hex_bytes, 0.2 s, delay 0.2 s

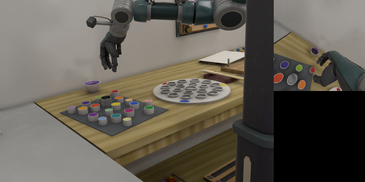R -111 247 1057, 0 100 0, -49 0 87, 39, tips 15 20 124, 24 74 125, 6 74 125, -10 40 66, -21 39 60. Base. Camera 372, -2 31 95, 100 7 0

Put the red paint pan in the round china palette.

7EB83284E7F68027DF965800800800800800800800800800800800800800800800800800800
